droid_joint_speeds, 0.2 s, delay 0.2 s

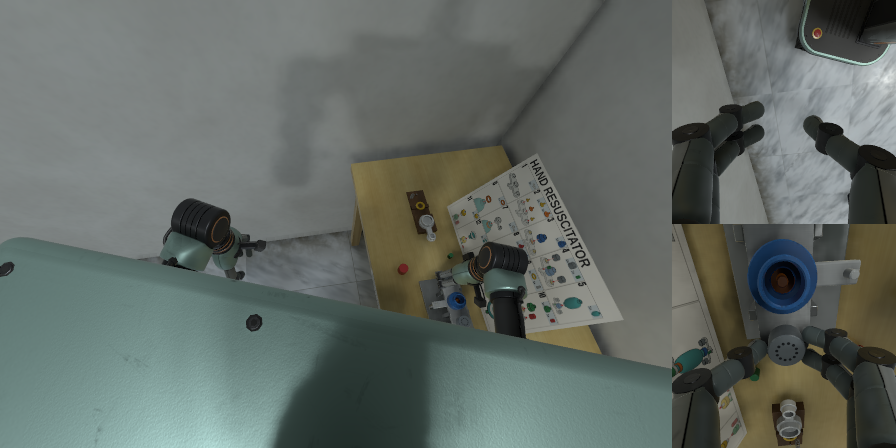R joints -10 8 93 12 -79 -110, 370 -267 794, 6 8 -100, -34 94 5, 30, tips 0 -24 145, 12 24 146, -12 23 146. L joints -27 15 128 13 -100 19, 272 276 918, 0 0 -100, -99 -17 0, 34, tips 0 26 145, 12 -25 147, -12 -25 146. Torso joints 866. Base. Camera 111 12 1605, 41 8 -91, 20 -98 0

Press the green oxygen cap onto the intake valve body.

[0.10, 0.06, 0.13, 0.03, -0.21, 0.31, 0.69, 0.000, 0.000, 0.000, 0.000, 0.000, 0.000, 0.000, 0.000, 0.000, 0.00, 0.00, 0.00, 0.00, 0.00, 0.00, 0.73, 0.000, 0.000, 0.000, 0.000, 0.000, 0.000, 0.000, 0.000, 0.000, 0.000, 0.000, 0.000, 0.00]
